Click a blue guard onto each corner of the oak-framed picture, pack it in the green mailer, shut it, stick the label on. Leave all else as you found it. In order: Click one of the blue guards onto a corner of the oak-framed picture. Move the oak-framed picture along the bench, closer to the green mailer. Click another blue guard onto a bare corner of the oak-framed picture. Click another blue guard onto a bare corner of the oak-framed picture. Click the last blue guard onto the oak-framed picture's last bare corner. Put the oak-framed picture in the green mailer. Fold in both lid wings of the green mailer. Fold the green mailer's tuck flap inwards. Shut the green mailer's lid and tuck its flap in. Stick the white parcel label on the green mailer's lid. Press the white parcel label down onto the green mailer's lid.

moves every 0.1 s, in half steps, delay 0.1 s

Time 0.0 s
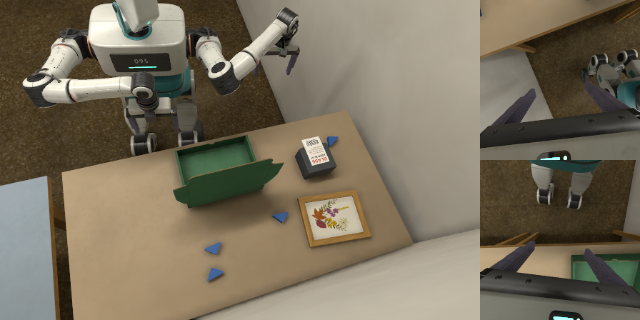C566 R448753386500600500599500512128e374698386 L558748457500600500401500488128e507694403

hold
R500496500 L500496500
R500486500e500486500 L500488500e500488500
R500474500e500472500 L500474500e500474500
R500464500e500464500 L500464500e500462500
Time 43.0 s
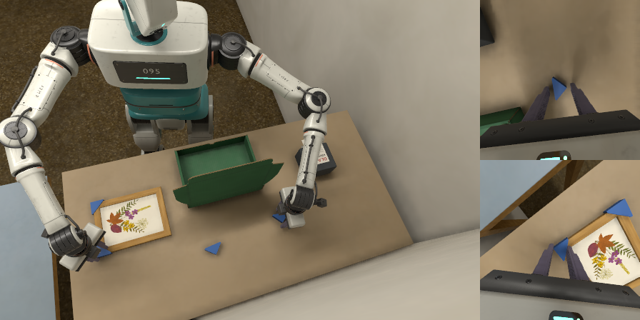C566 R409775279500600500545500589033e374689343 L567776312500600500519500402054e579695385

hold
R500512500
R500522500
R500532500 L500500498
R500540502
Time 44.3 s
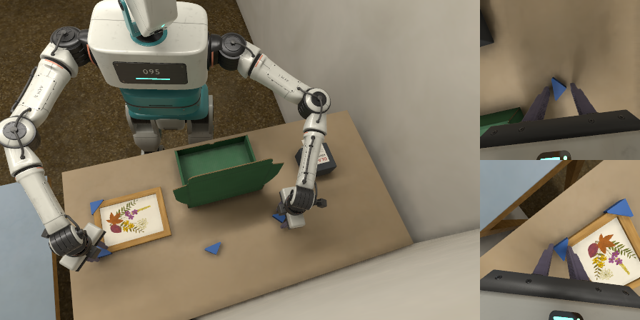C566 R409775279499600499545501589033e373689343 L567776312500600500519500402054e579696385

hold
hold
R500504502
R502512502
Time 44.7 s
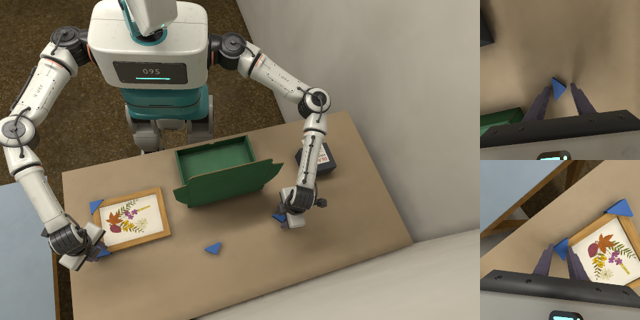C566 R409774279499600499545501589033e373688343 L567776312500600500519500402054e579695385

R502510502
hold
hold
R500500502500500500521 L500500500500500500466
hold
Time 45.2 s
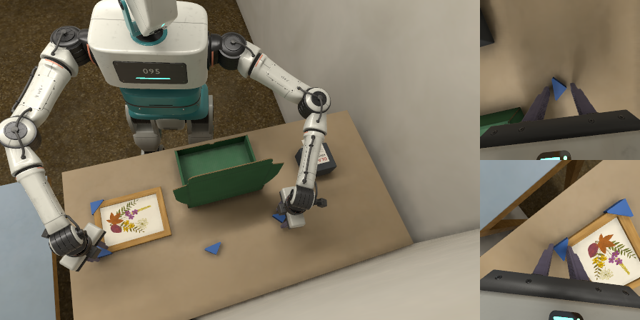C566 R409776279500600500545500589033e374690343 L567776312500600500519500402054e579695385

hold
hold
hold
hold
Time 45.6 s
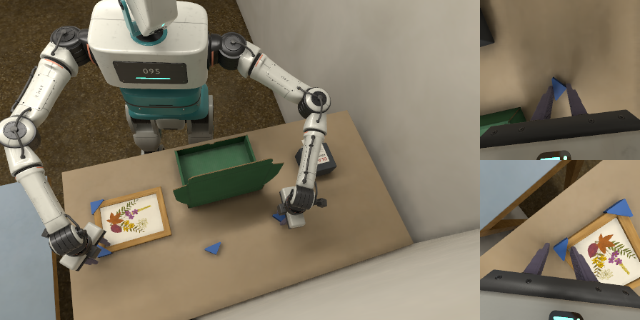C566 R409776279500600500545500589054e374690343 L567776312500600500519500402033e579695385

R500490500 L500488500
R500468500 L500466500
R500444500500498500500 L500446500
R500426500500490500500 L500430500
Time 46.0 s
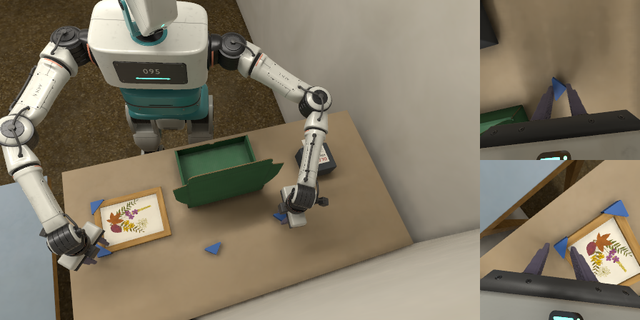C566 R409771279500600500545500589054e373688343 L567771312500600500519500402032e579694385

R498418500500476500500 L500420500
R500412500500460500500 L500410500e502464498
R500420500502456500500 L500416500e500468498
R500438500502466500500 L500436500
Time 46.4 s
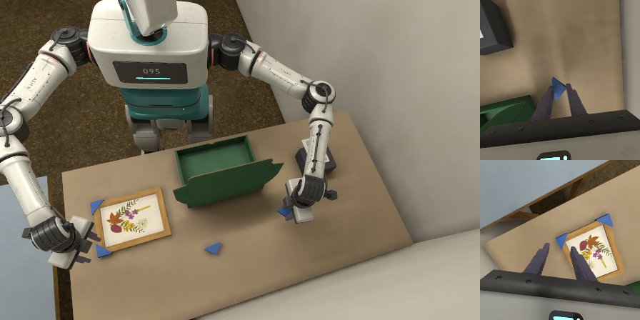C566 R409751279500600500521500598054e371677344 L567751312500600500519500402032e580687386

R500464500500480500500 L500462500
R500484500 L500484500
hold
hold
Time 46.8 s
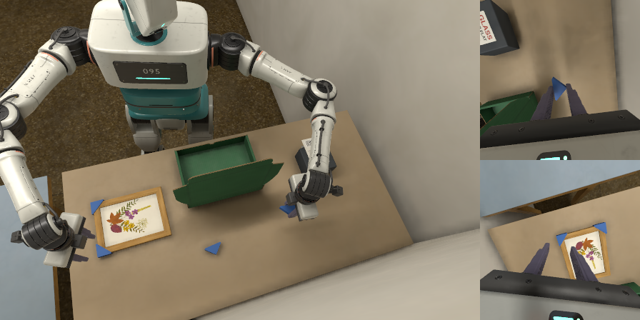C566 R409746279500600500512500599054e371675344 L567746312500600500519500402032e580686385

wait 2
B500500503
B500500513
L500500500 B500500527
R504500500 L502500502 B500500541
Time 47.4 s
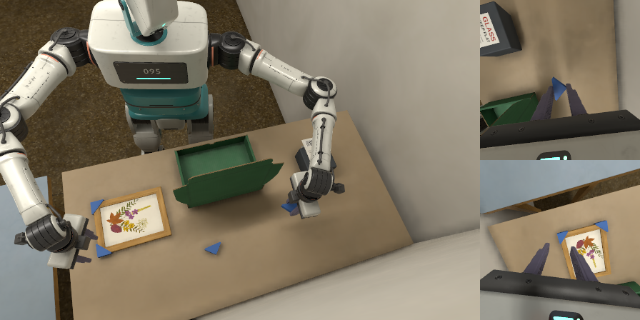C566 R415746277501600500508500600054e375675341 L571746317500600500523500403032e581686391

R504500500500498502500 L504500502 B500500552
R504500500 B500500561
B500500568
R502500500 L500500502 B500500572
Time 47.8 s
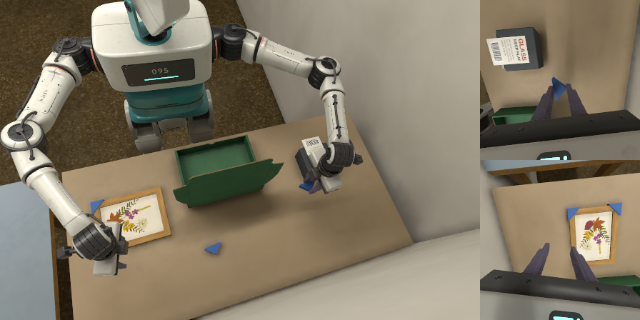C566 R441746274500600500492500600054e388675332 L588746337500600500538500407032e586686408

B500500573
B500500571
B500500566
B500500559
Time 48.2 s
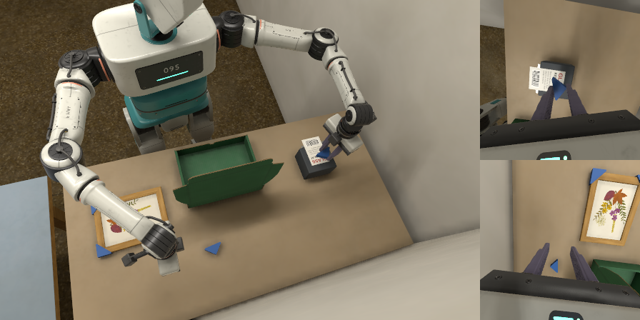C566 R476746275500600500470500595054e412675320 L606746370500600500557500418032e588686439

B500500549
B500500537
R498500498 L498500498 B500500524
R496500498 L498500496 B500500510
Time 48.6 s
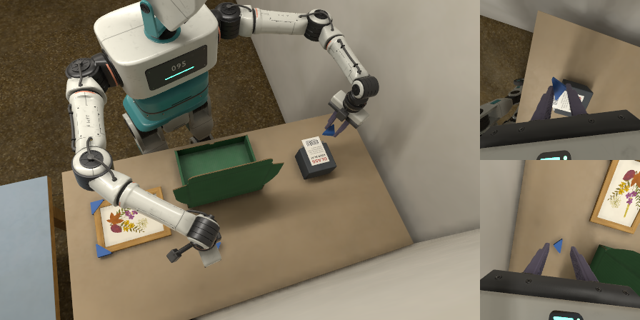C566 R498746280499600500457500590054e430675316 L614746392500600500568500427032e586686460

R496500498
hold
hold
hold
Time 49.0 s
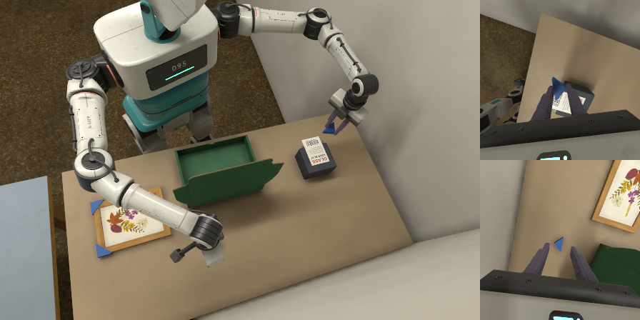C566 R498746280500600500457500590054e432675315 L614746392500600500569500427032e586686461

R508520503
R516542503
R526562506500502500500
R530568506
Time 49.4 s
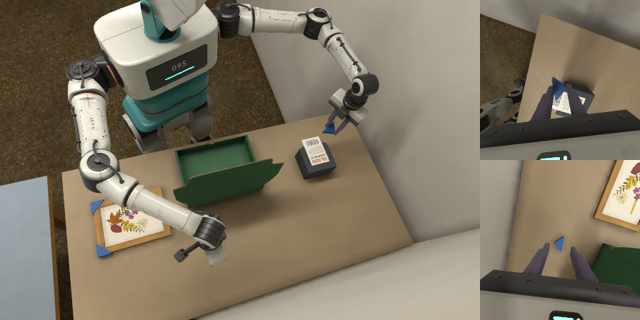C566 R501752281500600500457500590054e434678315 L614746392500600500569500427032e586686461

R526558508
R518538503
R508520501
R502508500
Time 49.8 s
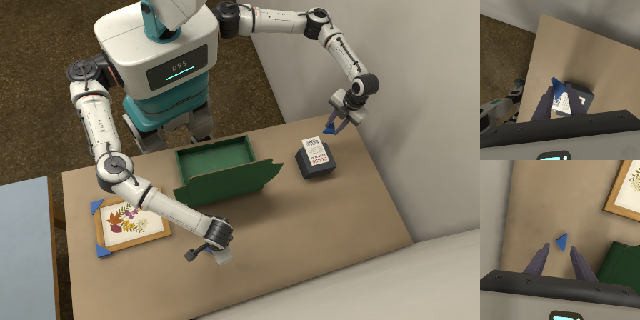C566 R506763282500600500457500590054e440685317 L614746392500600500569500427032e586686461

R500504500
hold
hold
hold
R498518500500502500500
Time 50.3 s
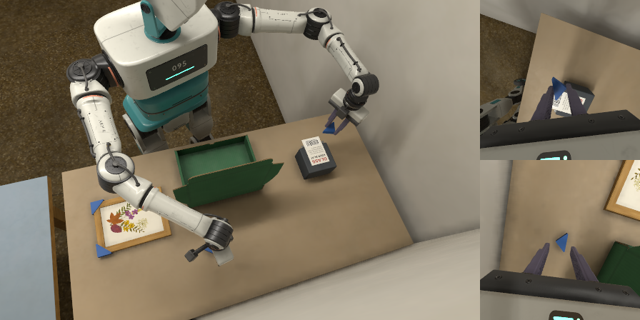C566 R506764282500600500457500590054e440685317 L614746392500600500569500427032e586686461

R494538500
R494546500500502500500
R496542500
R500534500
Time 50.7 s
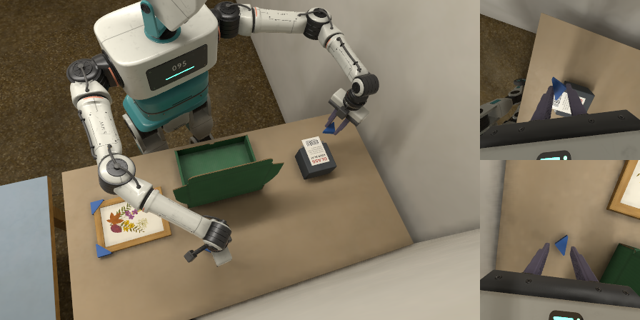C566 R505770282500600500458500591054e440688317 L614746392500600500569500427032e586686461

R500526500
R500516500
hold
hold
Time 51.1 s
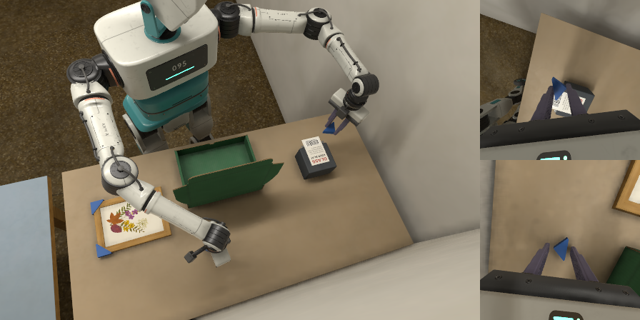C566 R505776282500600500459500591054e441692318 L614746392500600500569500427032e586686461

hold
R500500500500500500466
hold
hold
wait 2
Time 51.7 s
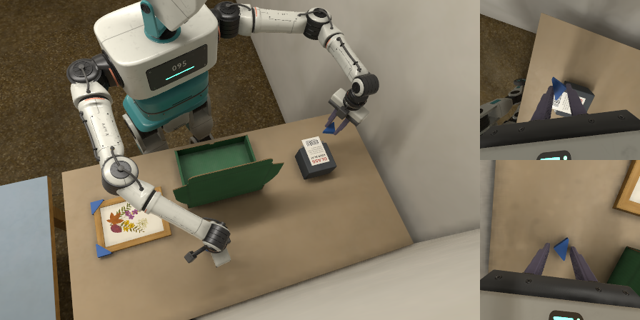C566 R505776282500600500459500591041e441692318 L614746392500600500569500427032e586686461

hold
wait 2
R500486500
R500464500
R490444503500498500500
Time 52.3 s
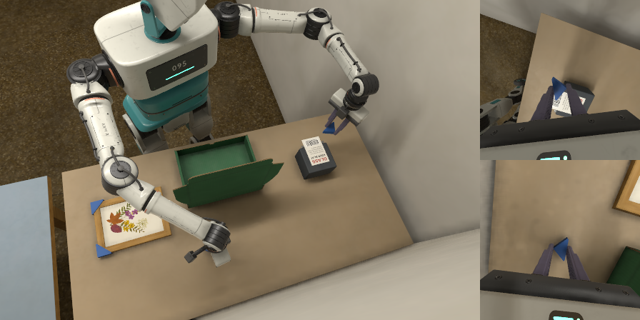C566 R505775282500600500458500591033e441691318 L614746392500600500569500427032e586686461

R471438510502490500500
R447446519502478500500
R418466527502466500500
R402480532502456500500
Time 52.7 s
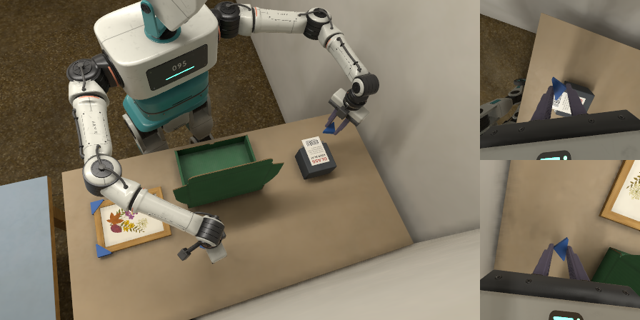C566 R499763284500600499451501587033e430683314 L614746392500600500569500427032e586686461

R398484536502450502500
R398490536502450502500
R400496536502452502500
R418510529502460502500e417498511
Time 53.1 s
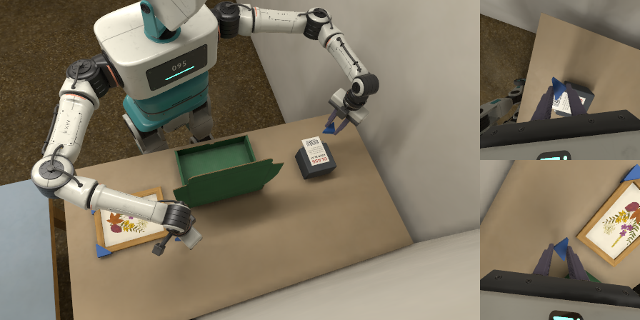C566 R477759292501600499424501565033e405679311 L614746392500600500569500427032e586686461

R455526515502472500500e462506506
R484530505502484502500e490508501
R498520500
R502508500
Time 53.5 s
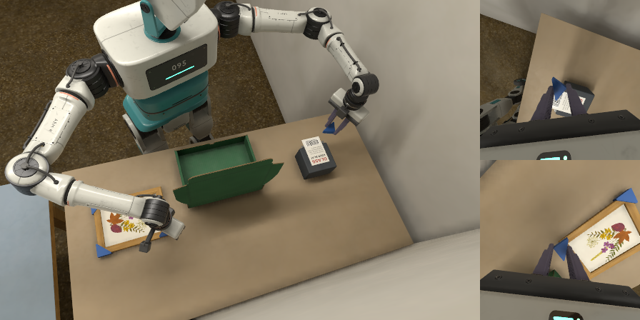C566 R465763296500600500411500546033e394680313 L614746392500600500569500427032e586686461

R500502500
R498502500
hold
hold
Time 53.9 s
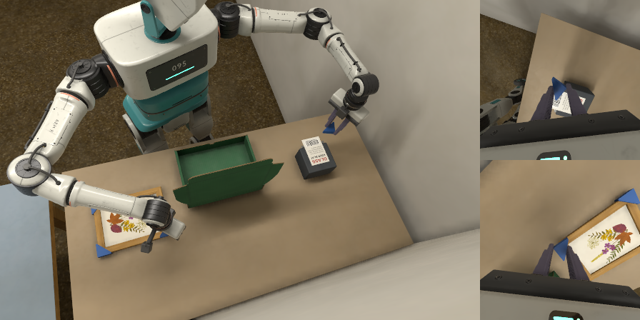C566 R466764296500600500411500546033e394680313 L614746392500600500569500427032e586686461

hold
R504522500500498500500
R506542500
R502544500
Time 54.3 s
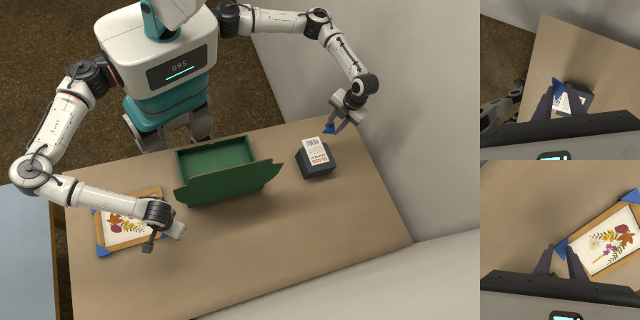C566 R466768296499600500411499545033e395681312 L614746393500600500569500427032e586686461

R498534500498500498500
R494524504
R490516505
R494518504
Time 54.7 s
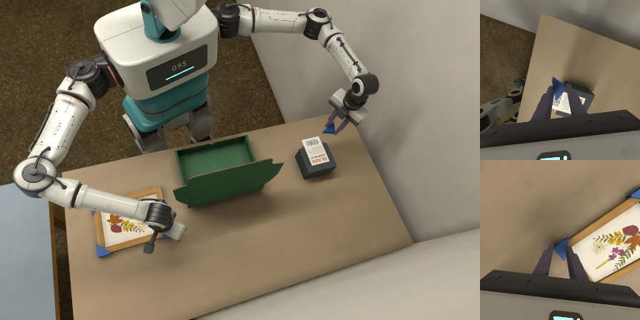C566 R465774296500600500411500545033e395685312 L614746392500600500569500427032e586686461

R498524502
R500530502
R498538502
R498540502
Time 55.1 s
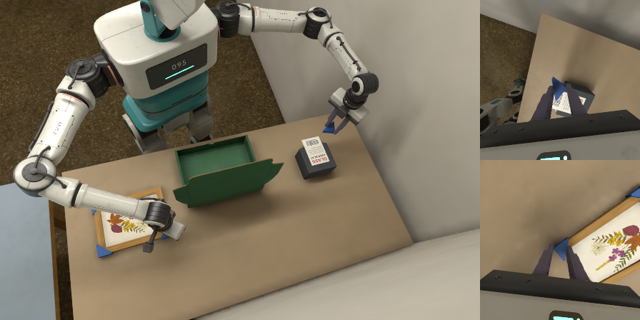C566 R465776296500600499411501545033e395685312 L614746393500600500569500427032e586686461

R498536502
R498524502
R498508502
R500496502
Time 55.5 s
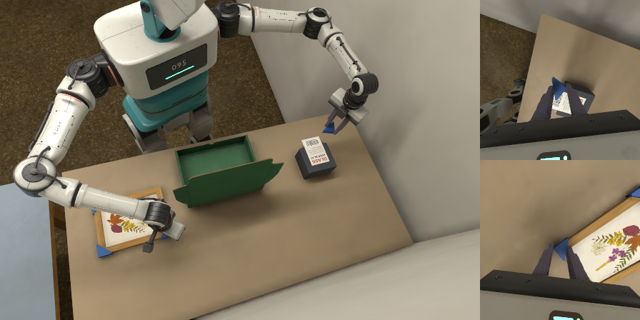C566 R465776296500600499411501545033e395686312 L614746393500600500569500427032e586686461

R500486502
R500484500
hold
hold
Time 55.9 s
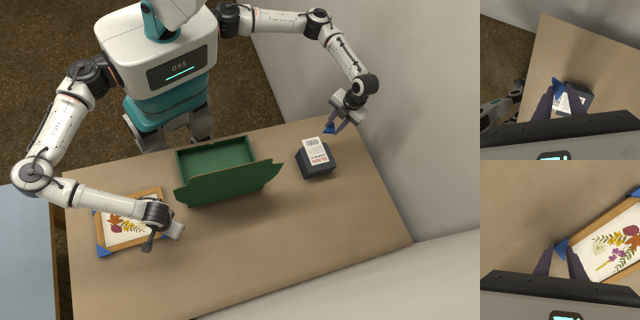C566 R465774296502600499411502545033e393685313 L614746392500600500569500427032e586686461

hold
R500506502
R498512502
R498510502
hold
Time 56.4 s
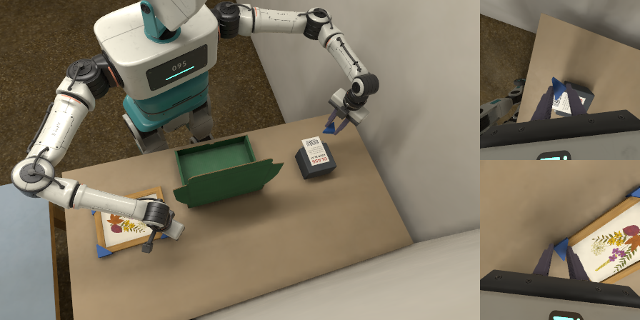C566 R465776296501600499411501545033e394686312 L614746392500600500569500427032e586686461

R500500500
hold
R500500500502500500521
hold
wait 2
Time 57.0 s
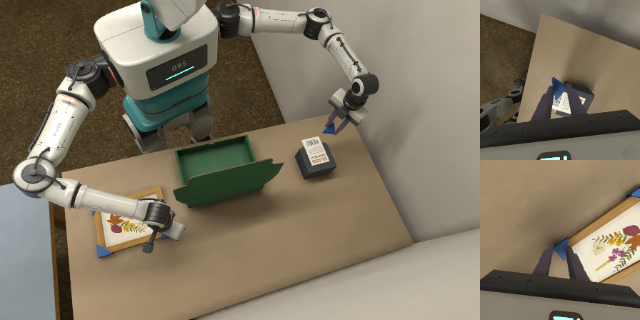C566 R465776296501600499411501545041e394686312 L614746392500600500569500427032e586686461

hold
hold
R500498500 L498500502
R500480500 L489500515
R500460500 L480500531
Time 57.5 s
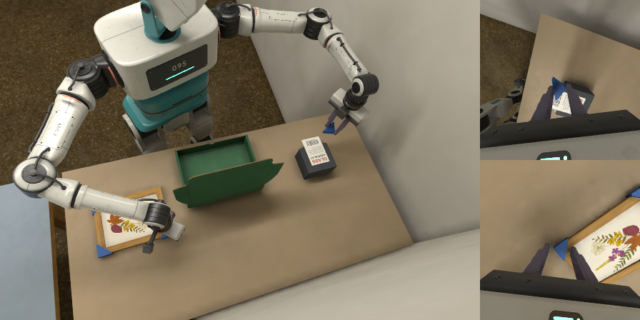C566 R465776296500600500411500545054e394686312 L614746393500600500569500427032e586686462

R500442502e496472502 L469500550
R500434502e494466504 L460500562
R500442500 L456500565
R498458500 L458500563
